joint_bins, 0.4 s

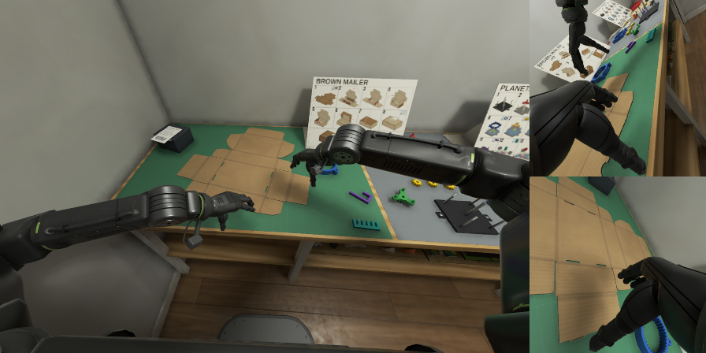R joints 91 47 -96 110 67 -52 36, 534 -107 107, 0 0 -100, 82 57 0, 81, tips 13 -11 103, 18 89 104, 4 89 106, -11 90 102, -24 88 86. L joints 56 64 -74 139 50 -45 25, 387 90 73, 12 -17 -98, -56 80 -21, 81, tips 13 10 103, 18 -89 104, 3 -89 105, -11 -90 102, -24 -88 86. Torso joints 656. Base. Head 2 47. Camera 133 3 526, 68 2 -73, 4 -100 0

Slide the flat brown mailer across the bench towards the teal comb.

116 68 139 49 181 137 33 255 128 128 128 128 128 128 128 128 128 128 128 128 128 128 128 128 128 128 128 128 128 128 255 128 128 128 128 128 128 128 128 128 128 128 128 128 128 128 128 128 128 128 128 128
